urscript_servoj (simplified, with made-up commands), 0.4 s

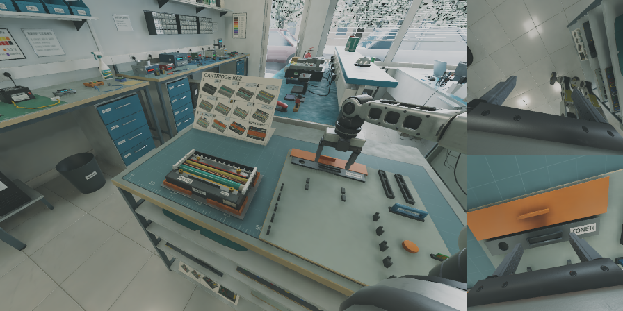R joints 89 82 -96 77 91 -83 45, 391 -562 51, 0 0 -100, -77 -64 0, 91. L joints 2 112 10 114 114 -91 25, 334 390 221, 0 0 -100, 0 -100 0, 110. Torso joints 426. Base. Head -25 37. Camera 119 -37 433, 72 -34 -60, -42 -91 0
right: servoj([1.5471, 1.4390, -1.6803, 1.3462, 1.5953, -1.4432, 0.7790])
right: rq_move(44)
left: servoj([0.0325, 1.9500, 0.1700, 1.9829, 1.9983, -1.5959, 0.4446])
left: rq_move(0)
set_torso([0.426])
set_base([0.000, 0.000, 0.0000])
set_head([-0.4373, 0.6444])

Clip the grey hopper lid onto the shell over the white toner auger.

right: servoj([1.5019, 1.4281, -1.6953, 1.3341, 1.6048, -1.3827, 0.7766])
set_base([0.000, 0.000, 0.0003])
